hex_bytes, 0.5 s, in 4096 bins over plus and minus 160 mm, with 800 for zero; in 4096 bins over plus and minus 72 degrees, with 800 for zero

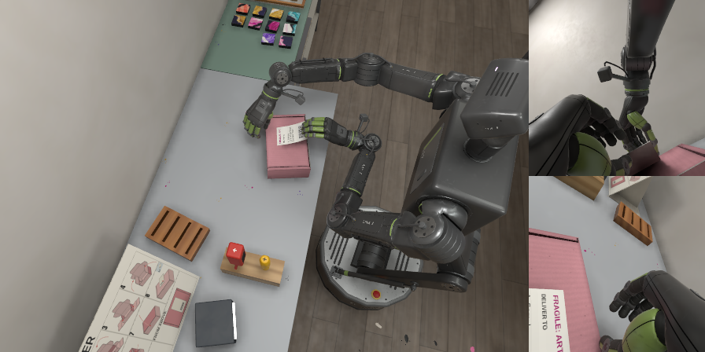R -23 1084 693, -5 100 0, -63 -3 -77, 32, tips 16 23 124, 21 70 125, 4 70 126, -13 71 122, -27 73 109. L 138 1045 676, -88 42 21, 42 91 -4, 20, tips 15 -29 124, 21 -63 125, 4 -64 126, -13 -65 121, -27 -66 109. Base. Camera 2025, -1 90 43, 100 1 0

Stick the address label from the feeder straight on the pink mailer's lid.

80F7FF72F8008008009787F08028098008008008008008008008008008008008007EF808873800800800CB7800800800800800800800800800800800800800800800800800800
